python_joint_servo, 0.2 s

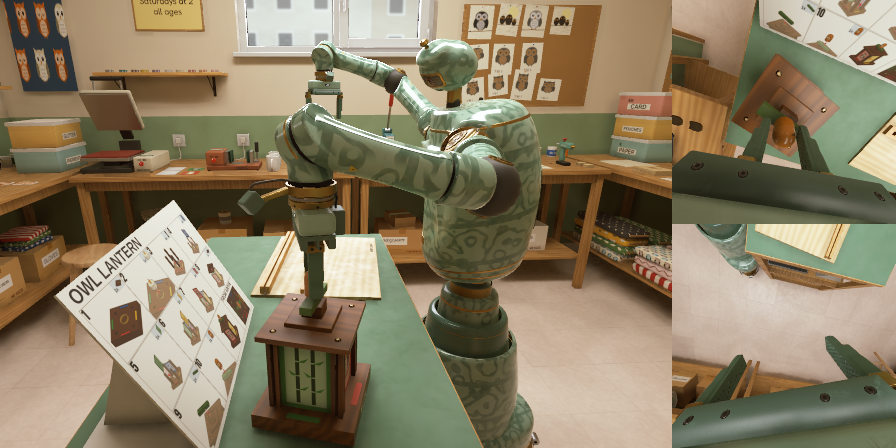R joints 153 45 -122 78 -105 131 -145, 504 -341 396, 1 2 -100, 82 57 2, 110. L joints 57 88 -28 75 -148 136 -49, 383 654 213, 0 0 -100, 30 -95 0, 37. Torso joints 261. Base. Camera 289 1186 481, 11 -94 -31, -99 -11 0
right.servo_j([2.667, 0.794, -2.131, 1.369, -1.833, 2.283, -2.538])
right.gripper.move(0.110)
left.servo_j([0.993, 1.535, -0.489, 1.302, -2.579, 2.378, -0.853])
left.gripper.move(0.037)
torso.move(0.261)
base.move(0.000, 0.000, 0.000)

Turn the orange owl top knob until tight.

left.servo_j([0.982, 1.528, -0.470, 1.297, -2.597, 2.391, -0.535])
